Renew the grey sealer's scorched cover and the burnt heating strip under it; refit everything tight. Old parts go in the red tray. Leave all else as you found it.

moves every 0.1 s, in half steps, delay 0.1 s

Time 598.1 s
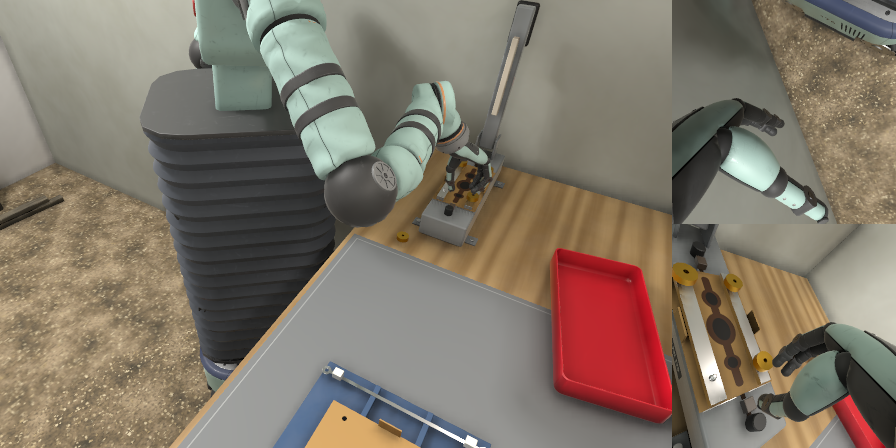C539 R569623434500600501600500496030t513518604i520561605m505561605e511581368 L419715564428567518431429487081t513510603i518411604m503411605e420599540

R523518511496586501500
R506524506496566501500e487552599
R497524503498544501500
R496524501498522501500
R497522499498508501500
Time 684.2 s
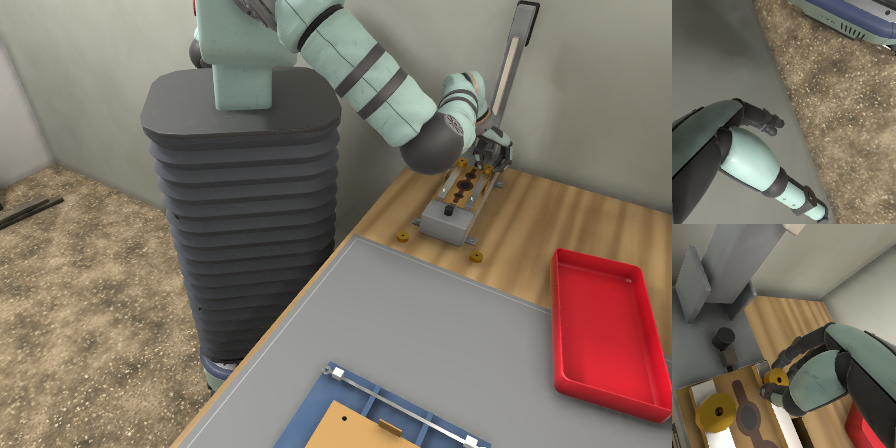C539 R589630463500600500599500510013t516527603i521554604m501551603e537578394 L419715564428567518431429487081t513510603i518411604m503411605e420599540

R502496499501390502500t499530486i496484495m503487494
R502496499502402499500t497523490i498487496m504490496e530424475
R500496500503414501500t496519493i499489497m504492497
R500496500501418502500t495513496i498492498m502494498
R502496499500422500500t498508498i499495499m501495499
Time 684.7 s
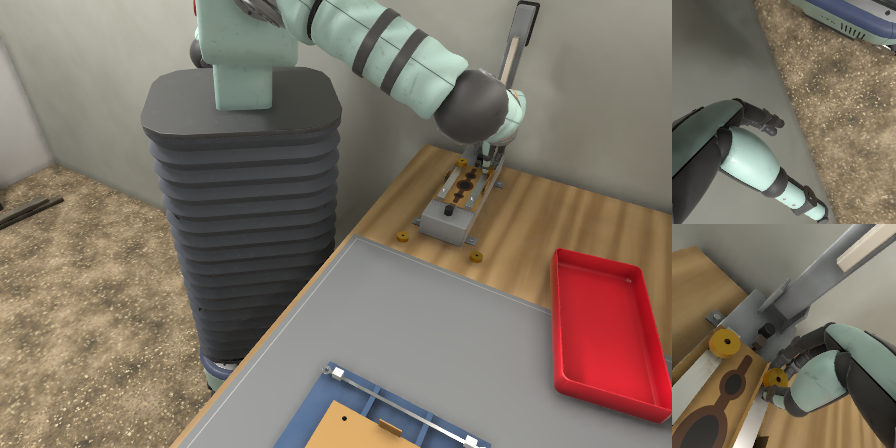C539 R589630462499600499552501586016t512526604i520555605m505554605e544558384 L419715564428567518431429487081t513510603i518411604m503411605e421599540

R502496499499424498500t499507498i499496499m501496499
R500496500500414500500
R500498500503400501500t500511497i498494498m500495498
R498498501503392501500t500516495i498491497m500492497
R498496501500390500500t501521493i498488496m500490496
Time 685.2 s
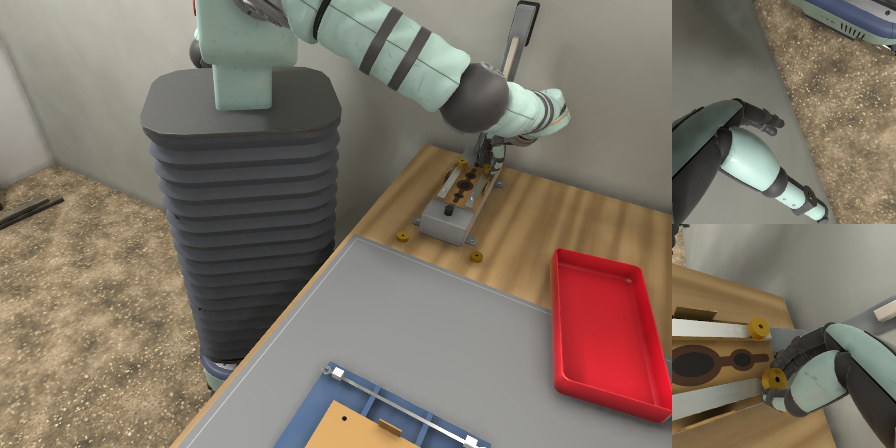C539 R590630462500600500472500596017t512525604i520555605m505554605e548560394 L419715564428567518431429487081t513510603i518411604m503411605e421599540

R498496501500400500500t502523491i498487496m500489495
R498496501500416500500t502523491m499488495
R496496499497444499500m499489495
R496496499497474499500t502522492
Rt502521492i498489496m500491496
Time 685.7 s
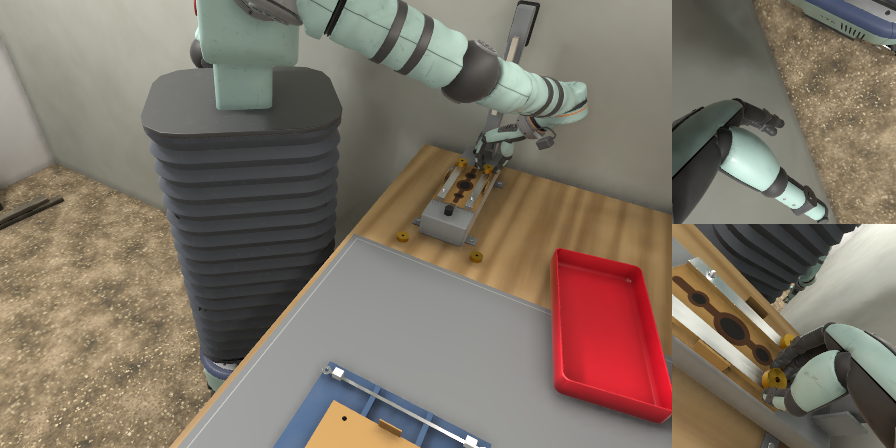C539 R590630463500600501415499553016t512525604i520554605m505554605e552560419 L420715564428567518431429488081t513510603i518411604m503411605e421599540

R497496499498498501500t501516494i498491497m500493497
Rt500511497i499494498m501496499
Rt500510497
Rt501510497i499494498
R497496499500504500500t500506499i499497499m500498499
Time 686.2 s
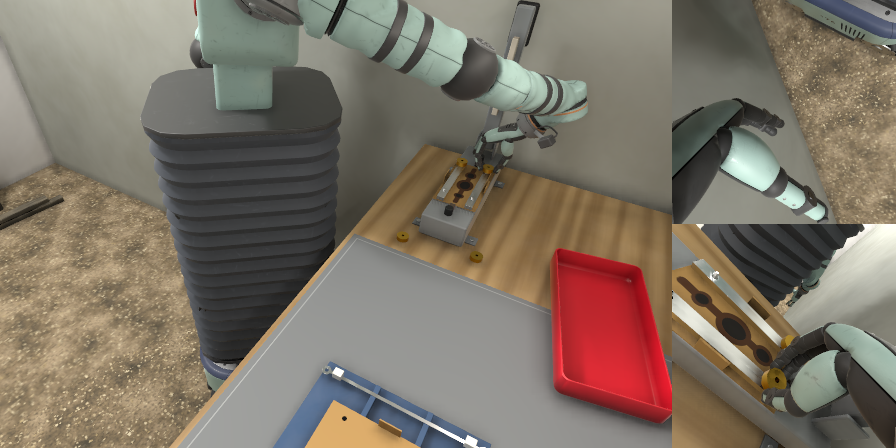C539 R590629463500600500414500552017t512524604i520554605m506554605e552560422 L419715564428567518431429487081t513510603i518411604m503411605e421599540

R497496499500512500500t500501500i499500500m499500500
R497496499500528500500t500499500i500501500m499501500
R497498499500550500500t500499500i500502500m500501500
R499498498500576500500t500499500i500502500m500502500
R499498498500598500500t501498500i500503500m500503500
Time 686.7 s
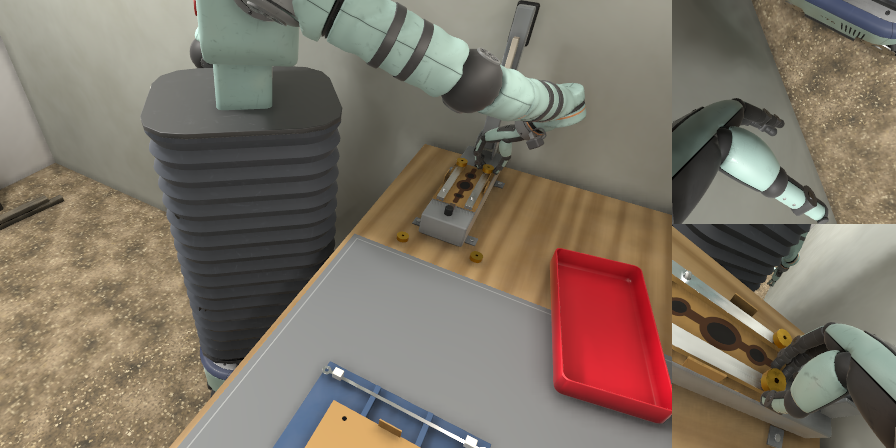C539 R590629463500600500433500574022t511522604i520556605m505556605e551561412 L419715564428567518431429487081t513510603i518411604m503411605e421599540

R499498496500612500500t501497499i500502500e473492387
R499498496499618498500m500502500
R497498499501610497500t500499500i500501500m500502500
R496496501504594499500
R492496503504582501500e482508472
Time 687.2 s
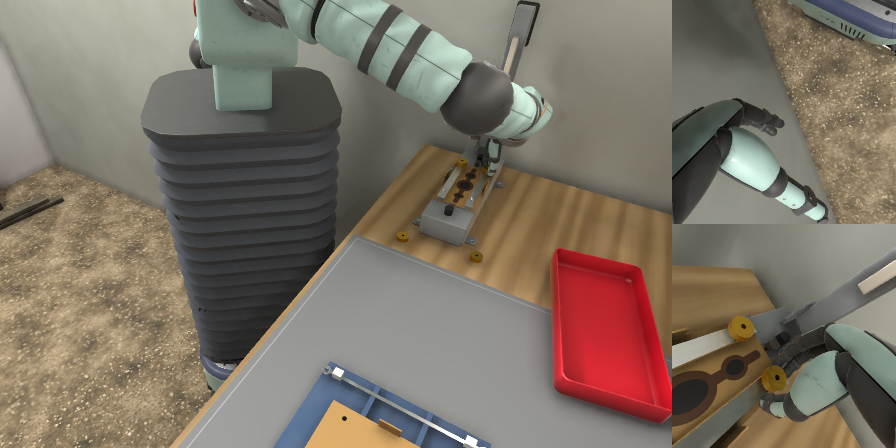C539 R590630462500600498528502596027t512519604i520559605m505559605e547557387 L419715564428567518431429487081t513510603i518411604m503411605e420599540

R495498504503586501500e458568482
R500498500499600498500
R503496497499612498500
R504496499499618498500
R502496499497620499500
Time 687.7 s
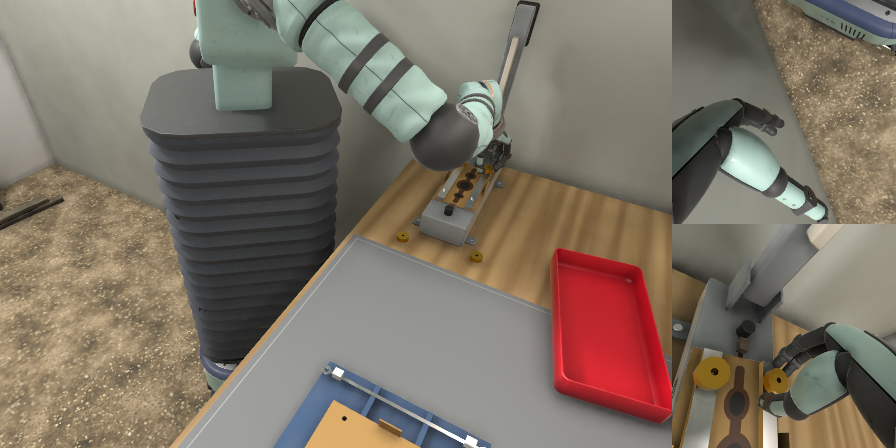C539 R589630463498600501593501536027t512519604i520559605m505560605e538570386 L419715564428567518431429487081t513510603i518411604m503411605e421599540

R502498499497618499500t501500500
R500498500497606499500
R497498499496588499500
R495500497496560499500
R496500499496528499500
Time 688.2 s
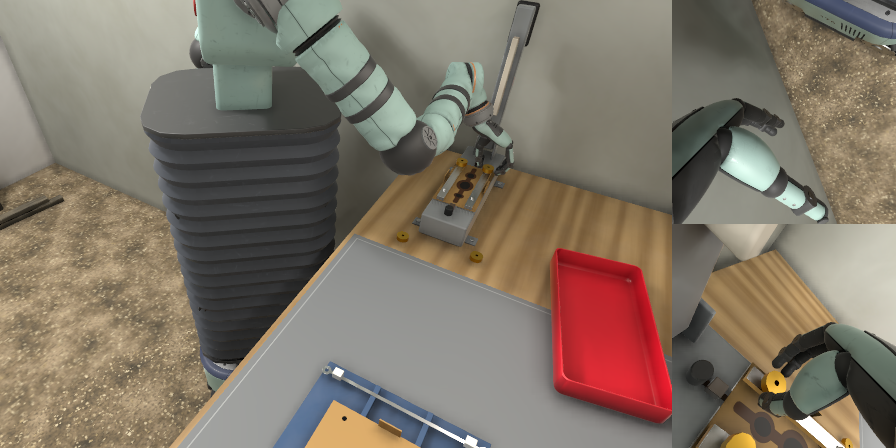C539 R590629463500600502584501445027t513519604i520559605m505560605e531588409 L419715564428567518431429488081t513510603i518411604m503411605e421599540

hold
hold
hold
R499498498500496500500t500505500i500495500m500495500
hold
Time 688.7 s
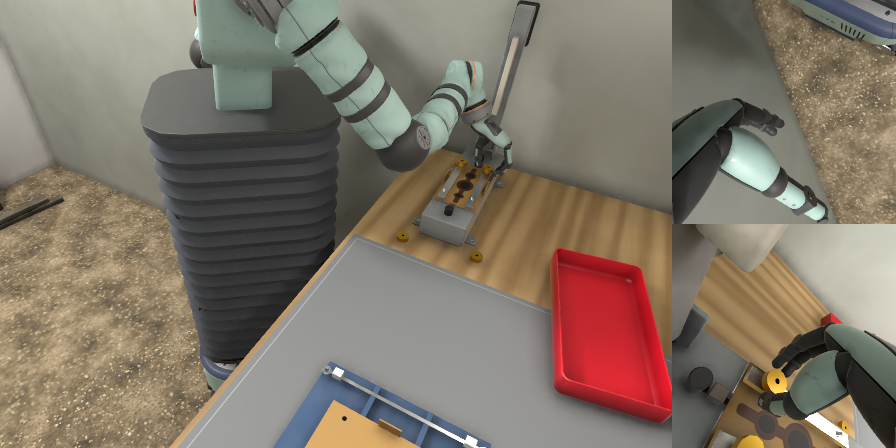C539 R589629463500600500580500440027t513519604i520559605m505560605e530590414 L419715564428567518431429487081t513510603i518411604m503411605e421599540

R497498499500494500500m500495500
R497498499501490502500t500505499m500498499
R499498498501482502500t502522492i498490497m500490495e511488477
R499496498500474500500t504536481i497482492m499483490
R500496500500456500500t505538478i497480491m499482490
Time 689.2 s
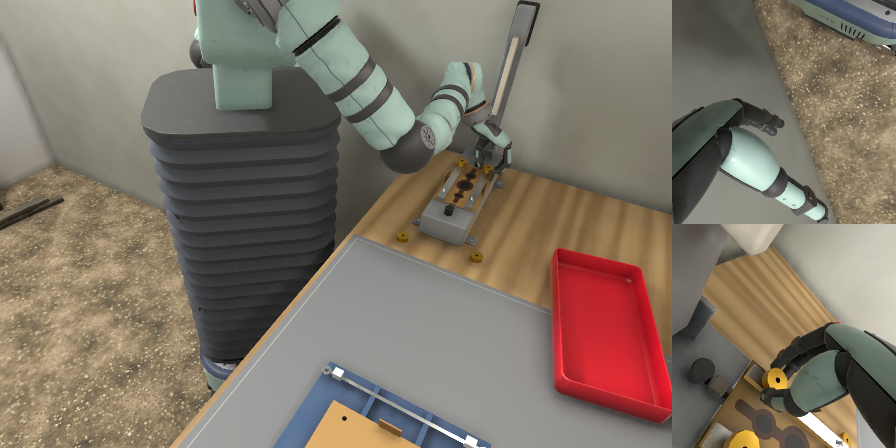C539 R589630463500600500586500449017t514525604i520555605m505554604e531588410 L419715564428567518431429487081t513510603i518411604m503411605e421599540

R502496499500438500500t504537479i498479491m499481491
R501494497502414499500t503536480m500482492e524446414
R501496497503396501500t503535482i497482493m500483493
R502496499501388502500t503529486i493489496m500485494
R503496497500386500500t501522491i494494498m504489496
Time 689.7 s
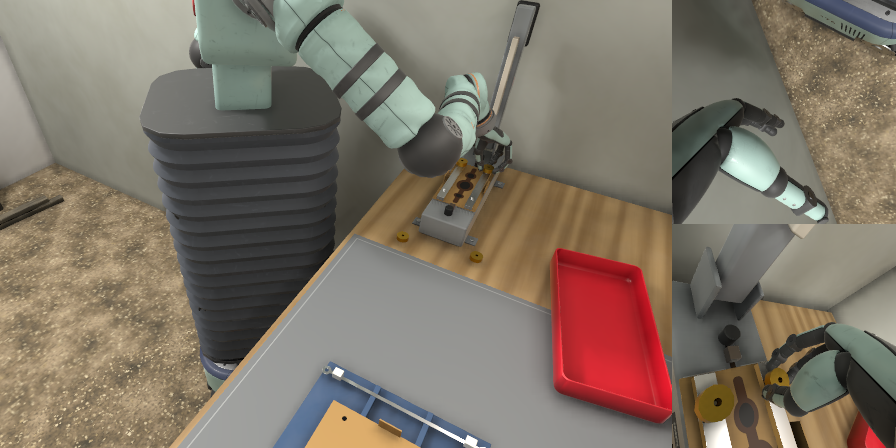C539 R589630463499600499598501522012t514527603i523550604m502554605e536577392 L419715564428567518431429487081t513510603i518411604m503411605e421599540

R501496497502394499500t500515495i496496499m502492497
R501496497503404501500t499509497i497497499m502494497e541416484
R502496499503410501500t499506499i498497499m502495498
R506494498500414500500t499504499i499498499m501495498
R506494498500416500500t499508498i499496499m500492497e509508528
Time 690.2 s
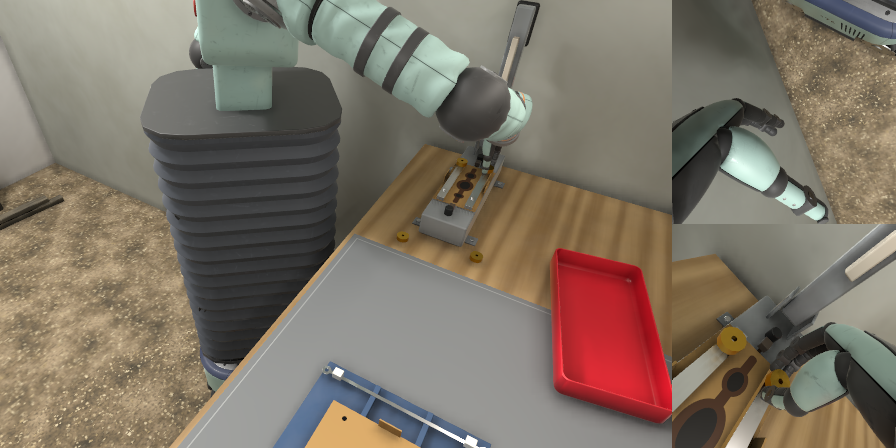C539 R589630463500600499541501591017t514525604i520554605m506556605e545558384 L419715564428567518431429487081t513510603i518411604m503411605e420599540

R504494499502406499500t498516495i498493498m499490496
R504494499503394501500t498522491i498489496m499487494
R504494501503386501500t498523491i498488496m499486494
R503494503503386501500
R501494504500402500500
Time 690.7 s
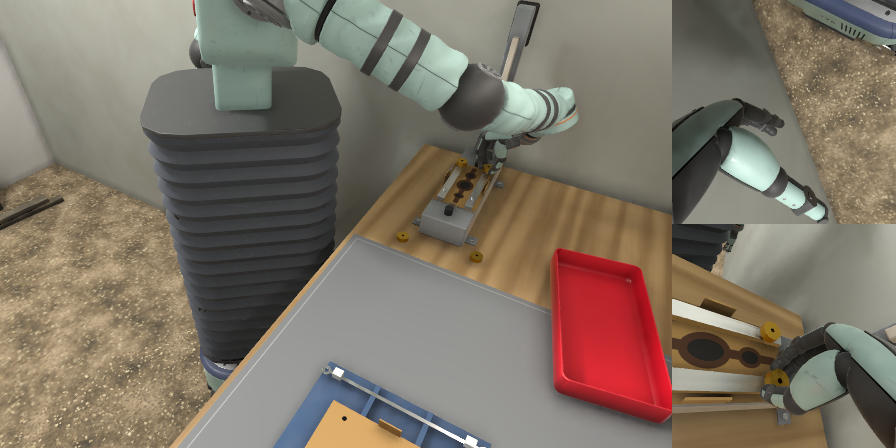C539 R589629462500600500449500586015t515526604i520553605m505555605e549562400 L419715564428567518431429487081t513510603i518411604m503411605e421599540

R501492504500422500500t498520492i498490497
R501490504500450500500t497519493i499491497m500488495
R499490504t497517494i499492497
R499492503t497515495i499493498m500490496
Rt497514495i499495498
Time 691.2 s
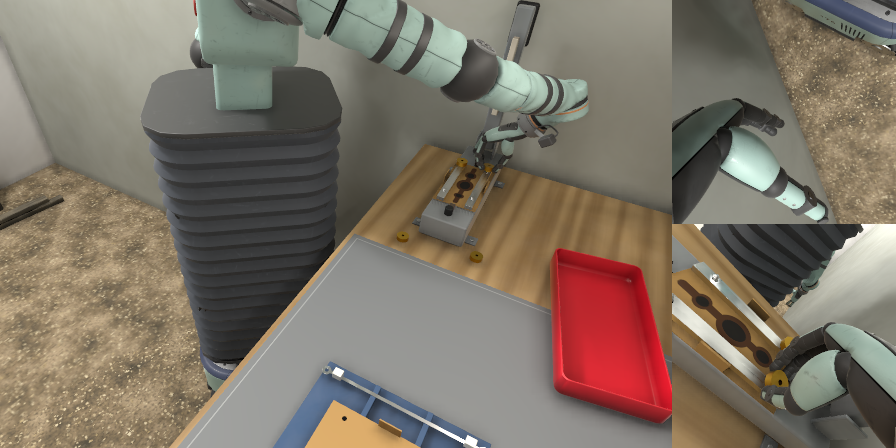C539 R590629462500600500414499552015t514525604i520552604m505555605e552560420 L419715564428567518431429487081t513510603i518411604m503411605e421599540

R498494501t498512496i499497499m500492497
Rt499508498i499499500m500492497
Rt501510497
R499480498500514500500t502512496i499497499m500490496
R501462497500532500500m500491496
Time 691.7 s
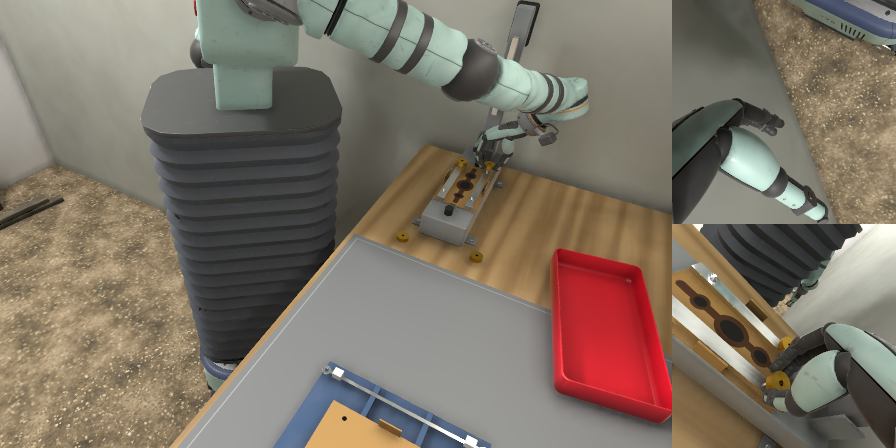C539 R590628463500600500415500553017t511525604i520553605m505556606e552560420 L419715564428567518431429487081t513510603i518411604m503411605e421599540

R509468491500556500500t501514496i499495499m500489496e501486420
R522488484500580500500t502520493i499493498m500487495
R529504480500592500500t503527488i498489496m499484492
R533510479502596499500t503525489i499490496
R534516480502596499500t502523491i499491497m500484493
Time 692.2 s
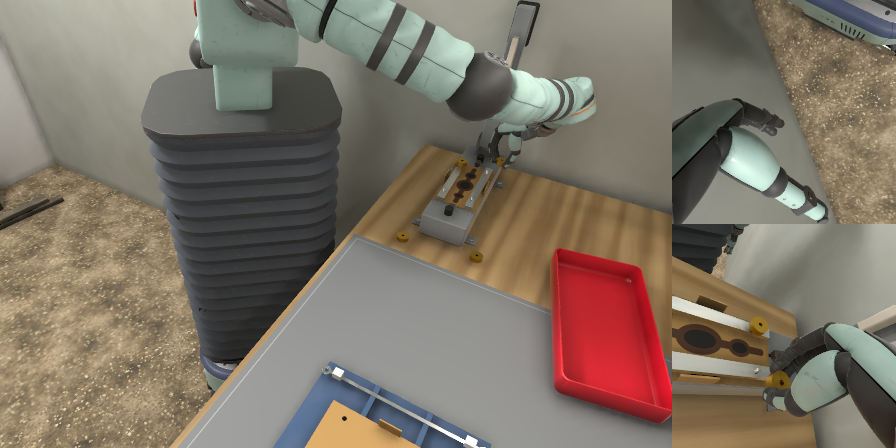C539 R596625459499600499474501597015t512526603i519551604m504556605e549559397 L419715564428567518431429487081t513510603i518411604m503411605e420599540

R528526482502592499500e480498447
R519548487501580497500t501521492i498493497m501487494e485504469
R510570492501566497500t501518493i498495498m499489495e489518491
R503572497500548500500t501515495i499496499m499490496
R500558500500532500500t501513496i499497499
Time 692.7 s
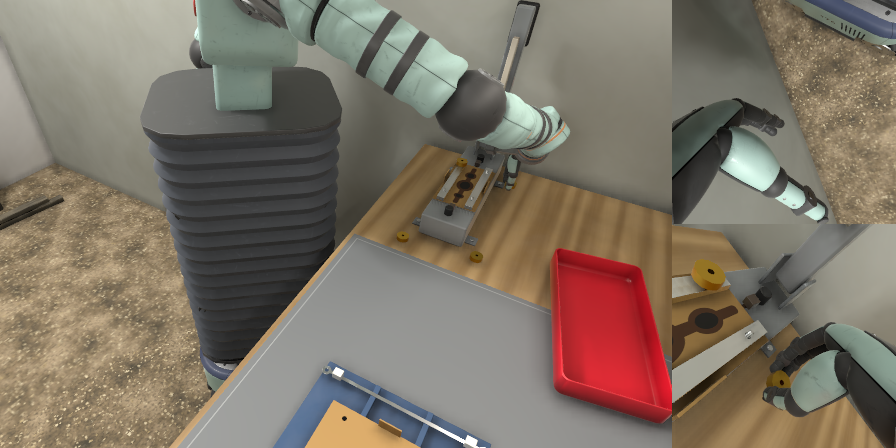C539 R601637456499600500538500593015t512526604i520552604m506556605e546561390 L419715564428567518431429487081t513510603i518411604m503411605e421599540

R498542501499518498500t502514496i499495499m499488495
R497530499499508498500
R499516498t501510497i499498499m500490496
Rm500491497
hold
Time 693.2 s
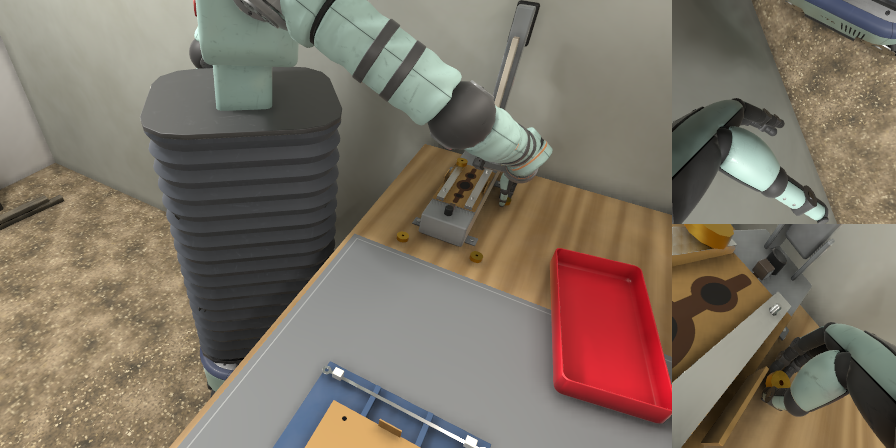C539 R601647456500600500549500587016t513525604i519552605m505556605e545566393 L419715564428567518431429487081t513510603i518411604m503411605e420599540

Rt501514496i500496499m500490496
Rt501515495i500495499
Rt500506499i500498500m500496499
Rt500499500i499501500m499500500
Ri499502500m500501500
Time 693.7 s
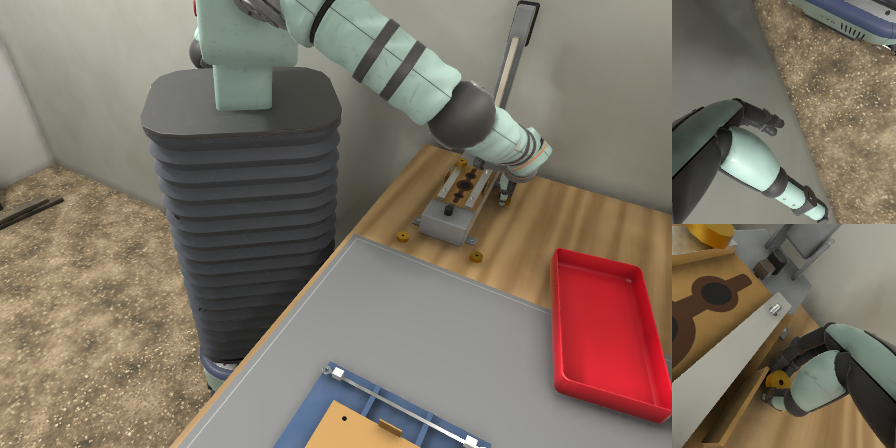C539 R601647456500600500548500588017t513524604i520552605m505556605e545566393 L419715564428567518431429487081t513510603i518411604m503411605e420599540

Rt500498500i499503500m500502500
Rt500498500i500503500m500502500
Rt500496500i500504500m500504500
Rm500505500
hold
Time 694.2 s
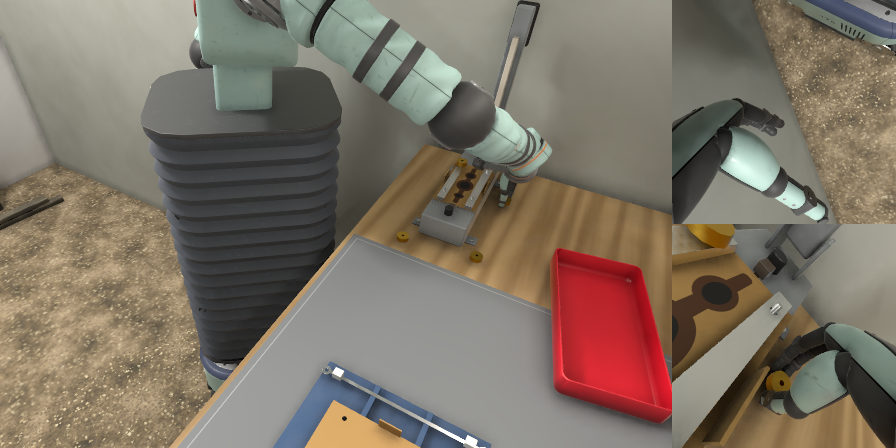C539 R601647456500600500548500588024t513521604i519557605m505559605e545566393 L419715564428567518431429487081t513510603i518411604m503411605e420599540

Rm500503500
R498496501m500502500
R498478501500508500500
R500454500500516500500m500499500
R496430501500528500500t500499500i500502500
